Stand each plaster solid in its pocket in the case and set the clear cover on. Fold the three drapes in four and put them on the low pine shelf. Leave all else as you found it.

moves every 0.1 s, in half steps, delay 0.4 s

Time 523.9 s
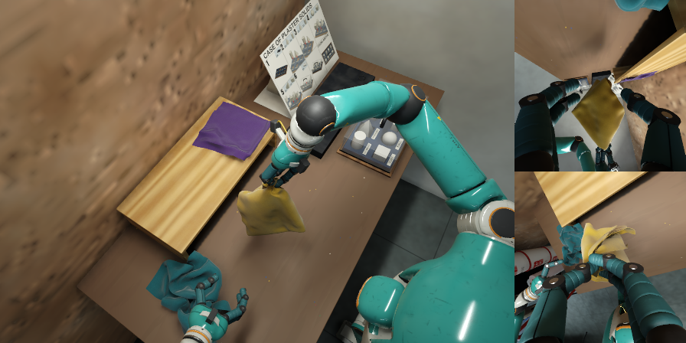C559 R504677353471596498578525557000t500490644i512493642m488501646e577655389 L474726300529553580414477547059t500539645i512462646m488462646e486671188

R501500502509468499500 L504502500502500496500
R502500503509470499500 L504502500502502496500
R502500503509470499500 L504502500502502496500
R501500502509468499500i500492495 L504502502502500496500
R501500502508468497500e503488498 L506500501502500496500
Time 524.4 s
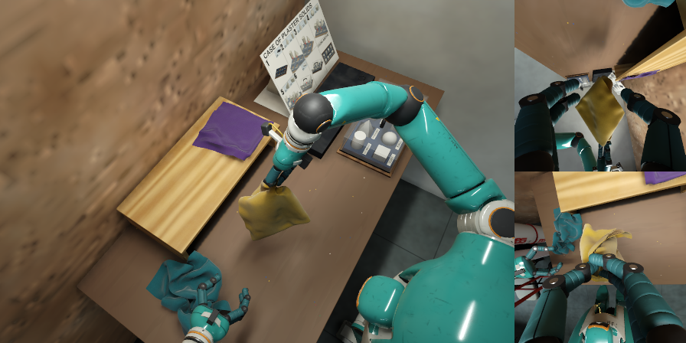C559 R504677354473596497560519578000t500490644i512493642m488501646e577655389 L475726300532550580414479547059t500539645i512462646m488462646e486672188

R501500502508470497500e508478497 L504500500502500496500
R502498503509470499500 L504502500502500496500
R502500503509468499500 L504504500501502494500
R499500503509468499500 L504502500
R499500503509470499500 L506500501502500496500
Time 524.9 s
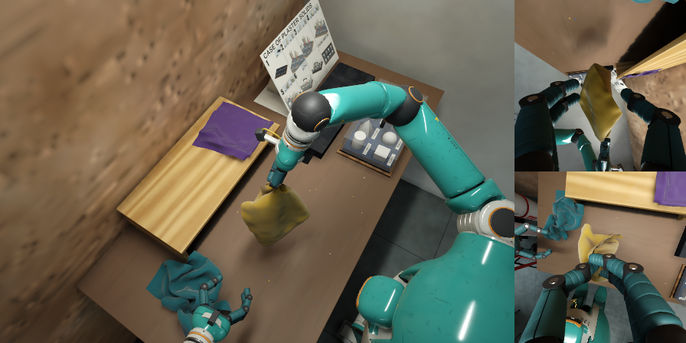C559 R504678355476597496531511594000t500490644i512493642m488501646e576655388 L477727300534547581414482547059t500539645i512462646m488462646e486674188

R501500502507470500500 L506500501502500496500
R504500502507468500500 L504502500502500496500
R502500503508468502500 L504502500502502496500
R501498502508468502500 L504502500502502496500
R501500502507468500500e507490500 L504502500502500496500
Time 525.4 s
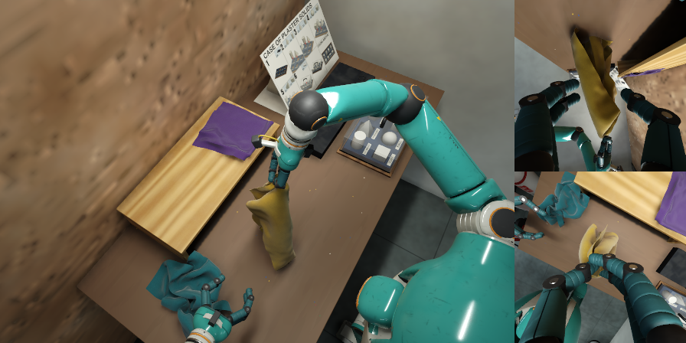C559 R504677355478597497502503600000t500490644i512493642m488501646e576653388 L478727300536544582413484547059t500539645i512462646m488462646e486675188

R501500502507470500500e512482500 L504502500502500496500
R502498503507470500500 L504502500502500496500
R501500502507468500500 L504502500502500496500
R501502502507468500500 L504502502502502496500
R501500502508468502500 L504502502502502496500
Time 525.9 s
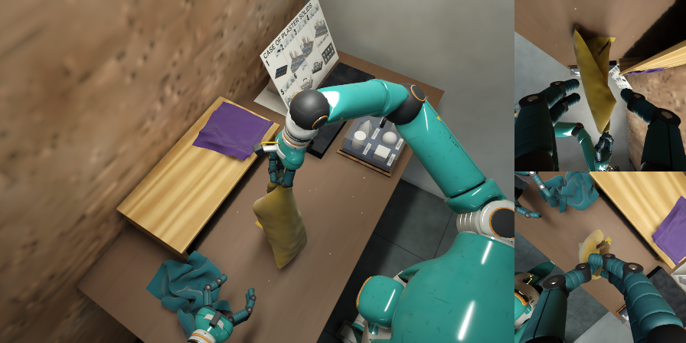C559 R505677356478597497471496596000t500490644i512492641m488501646e577653388 L479727300539541583413487547059t500539645i512462646m488462646e486677187

R502500503508468502500 L504502500502500496500
R502500503507468500500 L506502498502500496500
R501500502507468500500 L504502500502500496500
R501500502507470500500 L504502500502500496500
R502500503507470500500 L504502500502502496500
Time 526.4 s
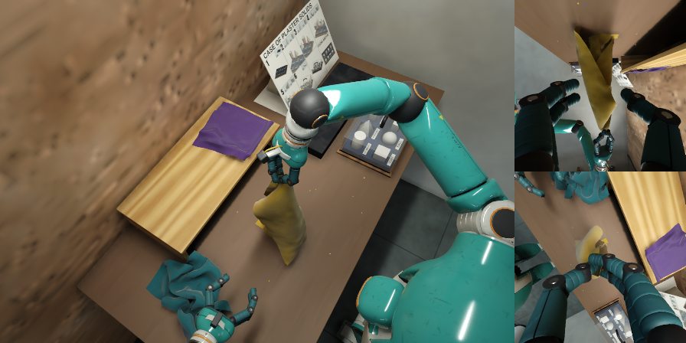C559 R505677357478598497444490582000t500490644i512492641m488501646e578653389 L480728300541538583413489548059t500539645i512462646m488462646e486679188

R501500502506474501500
R501500502504482502500 L501500502501500497500
R501498502503492501500
hold
R499500498
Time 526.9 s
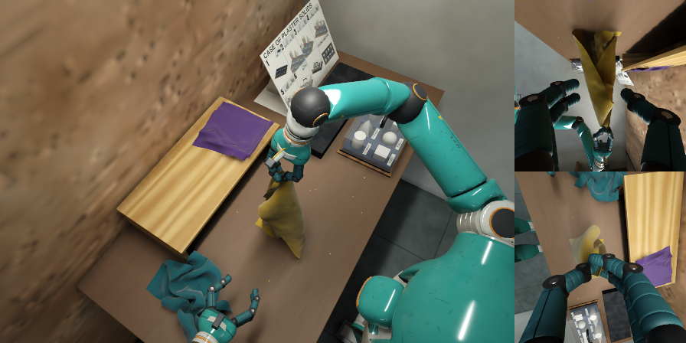C559 R506677357478598497422485561000t500490644i512492641m488501646e578654389 L482728300543535584413491548059t500539645i512462646m488462646e486680187

hold
hold
hold
hold
hold
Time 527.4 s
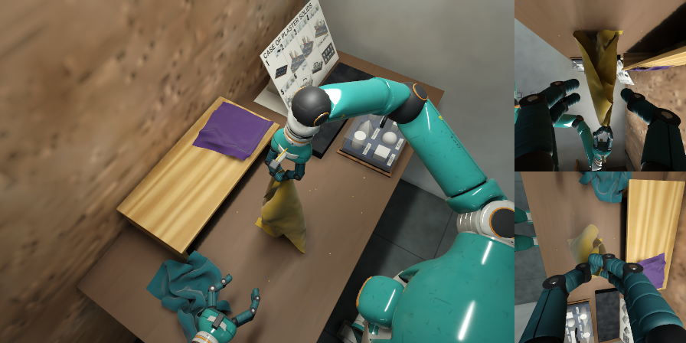C559 R506677358478598497417483554000t500490644i512492641m488501646e578654389 L482728300543534584413492548059t500539645i512462646m488462646e486681187

hold
hold
R500486500498506501500 L500504500
R497468499496514500500e506470491 L503506501502500499500
R497450499494522502500e508452483 L503510501
R497438499492526503500e506454480 L501512502502500499500
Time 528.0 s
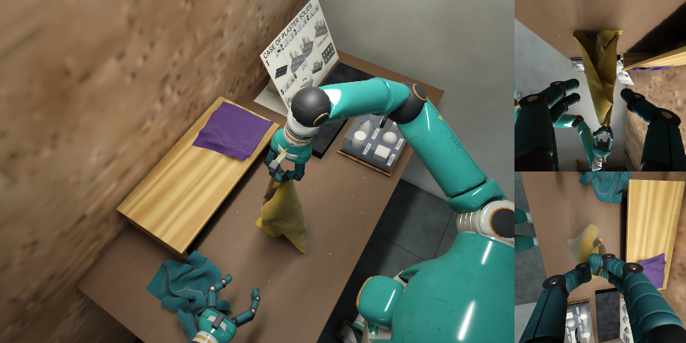C559 R506677357478598497417483554000t500490644i512492641m488501646e578654389 L482728300543534584413492548059t500539645i512462646m488462646e486681187

R497432499492528503500e501454476 L501512502502500499500
R494434499492530503500e502452473 L501516502502500499500
R494432499492532503500e500454469 L502514503503500498500
R496434498492530503500e497458469 L502510503
R496456498491530501500 L501510502
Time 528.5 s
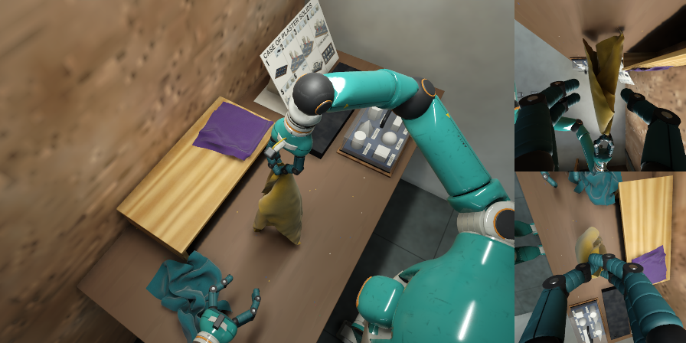C559 R505667357476597496427484566000t500490644i512492641m488501646e579646386 L482730301543533584413492548059t500539645i512462646m488462646e486682188

R496482500491530501500 L501508502502500499500
R497490499491530501500 L499504503
R498494501491530501500 L501506502
R499494498491530501500 L501506502
R499494498490530499500 L501506502
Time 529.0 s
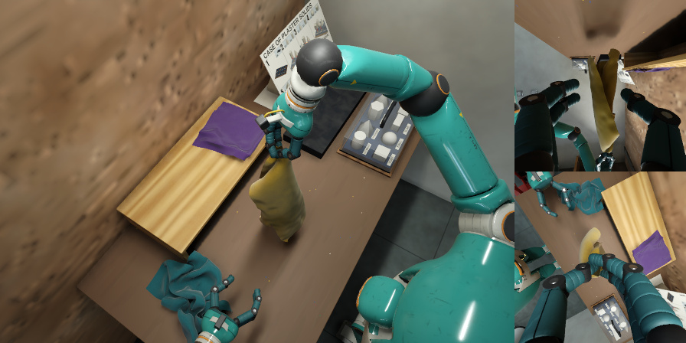C559 R504650357474596496450490586000t500490644i512492641m488501646e579635379 L483734301544530585413492548059t500539645i512462646m488462646e485685189

R500494500490528499500 L501506502502500499500
R500496500490528499500
R498496501491530501500 L501504502502502499500
R497494499491530501500 L501504502
R499494498490530499500 L501506502
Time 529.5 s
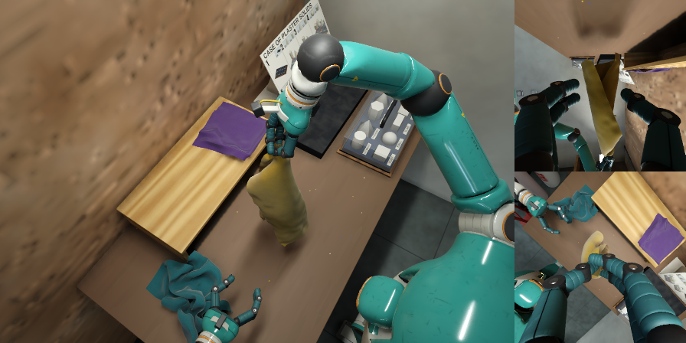C559 R504648357472596495476498597000t500490644i512492641m488501646e579634378 L483735302544530585413492548059t500539645i512462646m488462646e485687189

R499496498490530499500 L501506502501500497500
R499496498492530498500 L501506502
R498494501490528499500 L501506502
R497494499490528499500 L501504502
R499496498491530501500 L501506502
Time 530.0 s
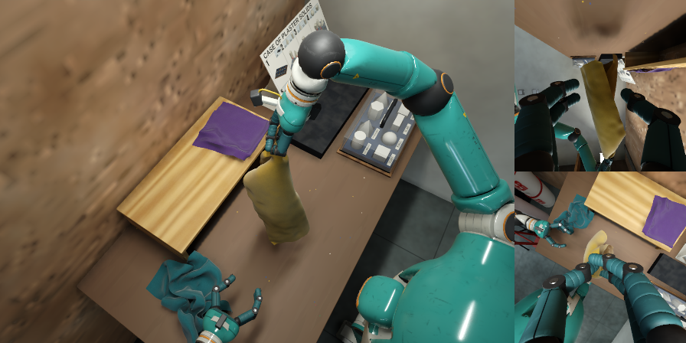C559 R503647357471595495505507600000t500490644i512492641m488501646e580632377 L484736302545528585413492549059t500539645i512462646m488462646e485689190

R499494498491530501500 L501506502502500499500
R500494500490530499500 L501506502
R499496498490530499500 L501504502
R497496499490530499500 L501504502
R497496499491528501500 L501506502502500499500
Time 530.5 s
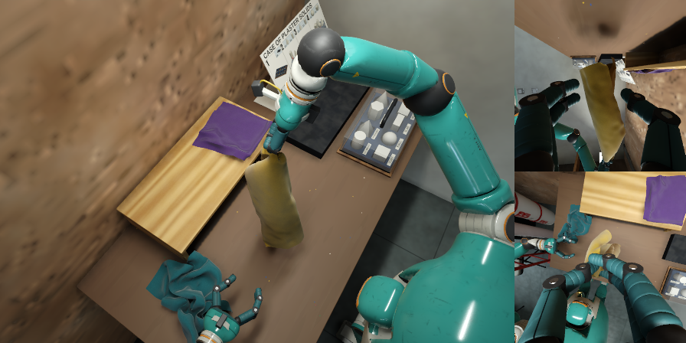C559 R503646356470595495532515593000t500491644i512492641m488501647e580631376 L484738303545527585413493549059t500539645i512462646m488462646e485690190

R499496498491528501500 L501506502
R499498498490530499500 L501504502
R499498498490530499500 L501504502
R499500498490530499500 L501506502502500499500
R500500500490530499500 L501506502
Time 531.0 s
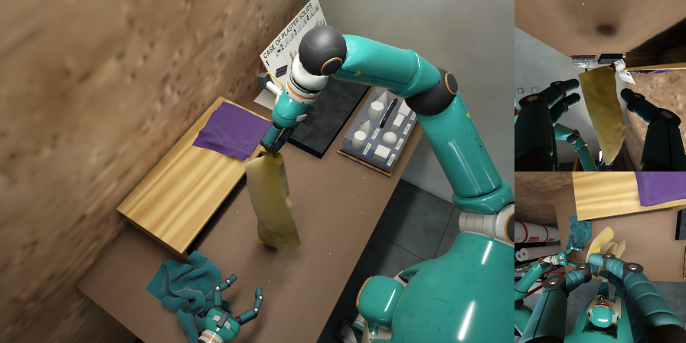C559 R502644356469595495557523579000t500491644i512492641m488501647e580630376 L484739303545526585413493549059t500539645i512462646m488462646e484692191

R500500500490528499500 L501504502
R500498500490528499500 L501502502
R499500498490530499500 L501504502501502497500
R499500498490530499500e507490496
R499500498490528499500 L501504502
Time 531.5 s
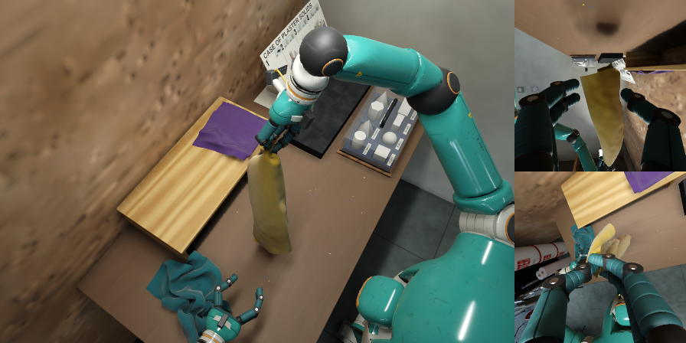C559 R502644356468595496577529556000t500491644i512492641m488502647e581629375 L485741304546525585413494549059t500539645i512462646m488462646e484693191

R501498497490528499500 L501504502
R500500500490530499500 L501504502502500499500
R500500500490530499500 L501504502
R499500498490530499500 L501504502
R499500498490530499500 L501504502
